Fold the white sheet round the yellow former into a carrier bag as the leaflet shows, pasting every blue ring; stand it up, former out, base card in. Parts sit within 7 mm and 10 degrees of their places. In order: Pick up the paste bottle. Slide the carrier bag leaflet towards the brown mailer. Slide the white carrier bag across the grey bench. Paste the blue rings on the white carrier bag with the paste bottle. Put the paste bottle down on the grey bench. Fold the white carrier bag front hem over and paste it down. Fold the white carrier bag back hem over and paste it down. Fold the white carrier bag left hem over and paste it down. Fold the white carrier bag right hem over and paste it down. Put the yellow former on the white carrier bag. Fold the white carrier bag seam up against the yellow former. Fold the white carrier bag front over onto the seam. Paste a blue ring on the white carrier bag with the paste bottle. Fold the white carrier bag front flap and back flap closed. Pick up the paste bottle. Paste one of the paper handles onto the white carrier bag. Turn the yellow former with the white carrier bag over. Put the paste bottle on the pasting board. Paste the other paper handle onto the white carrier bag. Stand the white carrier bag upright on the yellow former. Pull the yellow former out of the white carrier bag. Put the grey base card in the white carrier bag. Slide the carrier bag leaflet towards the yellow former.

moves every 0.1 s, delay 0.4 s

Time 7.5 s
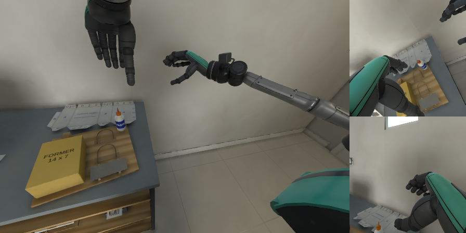C536 R495542377413548510474437573070t515504624i521589625m504590625r488590622l473588609e604546301 L473528331500600500546500411096t515512623i521394624m504394625r487393622l472396602e424523266 E471527

R465551503486519513500e453555496
R467554499485518509500
R469554495485517506500
R472555491485517504500
R474555487484516502500
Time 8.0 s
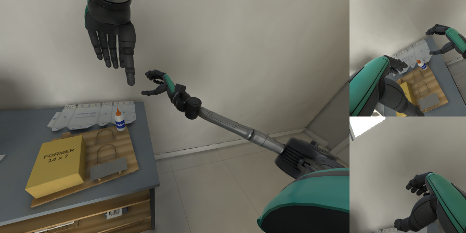C536 R473563384407520529516450585070t515504625i521589625m504590625r488590622l473588609e583577305 L473528331500600500546500411096t515512623i521394624m504394625r487393622l472396602e424523266 E471527

R475554483484514499500
R476553480484513497500
R482538483488510498500
R491517491
R499503498499501499500
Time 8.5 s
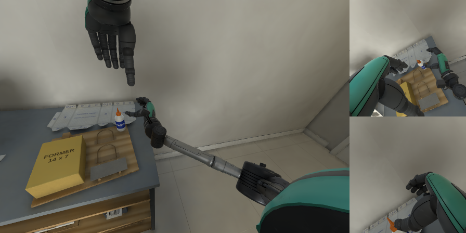C536 R458592381417524550545477586070t515504625i521589625m504590625r488590622l473588609e561594299 L473529331500600500546500411096t515512623i521394624m504394625r487393622l472396602e424523266 E471527

hold
hold
R493505507
R483514518
R475516523499500500500
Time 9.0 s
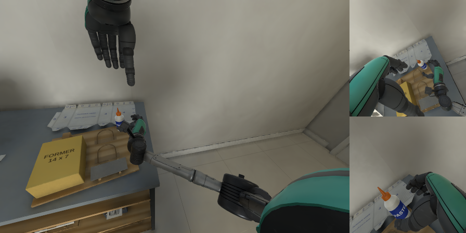C536 R453606375424533556554486583070t515504625i521589625m504590625r488590622l473588609e553598295 L473528331500600500546500411096t515512623i521394624m504394625r487393622l472396602e424523266 E471527

R473512523
R473507520
R473505519
R480502514
R491500506
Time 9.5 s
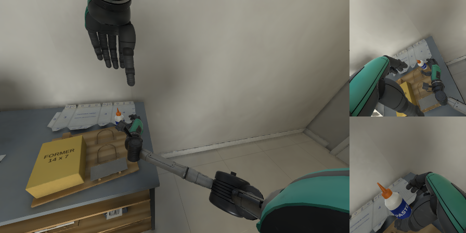C536 R444612384424533555554487583070t515504625i521589625m504590625r488590622l473588609e541595297 L473529331500600500546500411096t515512623i521394624m504394625r487393622l472396602e424523266 E471527

hold
Ri500498501l499502499
Rt500504500i500493501m500495500r500495500l499498500
Ri500494500l499498500
Rt500504500m500495500r500495500l499500499
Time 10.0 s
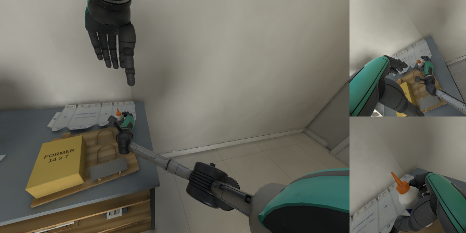C536 R436613390424533555554487583070t515504625i521589625m504590625r488590622l473588609e530591299 L473529331500600500546500411096t515512623i521394624m504394625r487393622l472396602e424523266 E471527

Rt500504500i500496500m500495500r500495500l499502498
Rt500504500i500495500m500495500r500495500
Rt500504500i500495500m500495500r500495500l500504499
Rt500504500i500495500m500495500r500495500l500506499
Rt500504500i500495500m500495500r500495500
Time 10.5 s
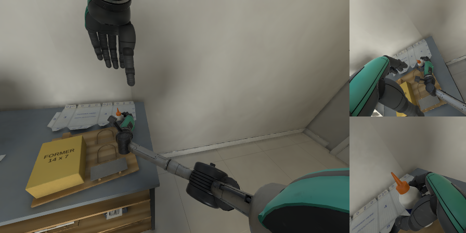C536 R436613390424533555554487583059t515509625i521582625m504583625r488584622l473584611e530591299 L473529331500600500546500411096t515512623i521394624m504394625r487393622l472396602e424523266 E471527

Rt500504500i500495500m500495500r500495500
Rt500504500i500495500m500495500r500495500
Rt500504500i500495500m500495500r500495500
Rt500504500i500495500m500495500r500495500
Rt500504500i500495500m500495500r500495500
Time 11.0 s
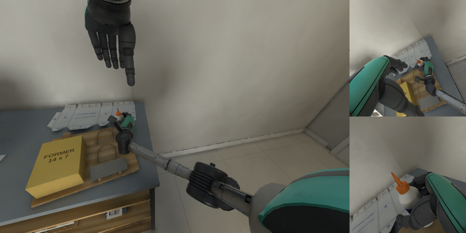C536 R436613390424533555554487583046t515514625i521574625m504576625r488576622l473587610e530591299 L473528331500600500546500411096t515512623i521394624m504394625r487393622l472396602e424523266 E471527

Rt500505500i500495500m500495500r500495500
Rt500505500i500495500m500495500r500495500
Rt500505500i500495500m500495500r500495500
Rt500505500i500495500m500495500r500495500
Rt500505500i500495500m500495500r500495500
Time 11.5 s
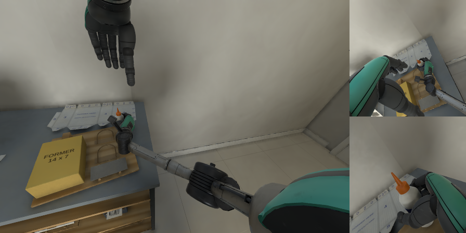C536 R436613390424533555554487583030t515521625i521566625m504567625r488568622l473587610e530591299 L473528331500600500546500411096t515512623i521394624m504394625r487393622l472396602e424523266 E471527

Rt499500500i500494500m500495500r500495500
Ri500499500m500494500r500494500
Rm500494500r500499500
Rm500494499
Rt500506499i500496499m500499499r500498499
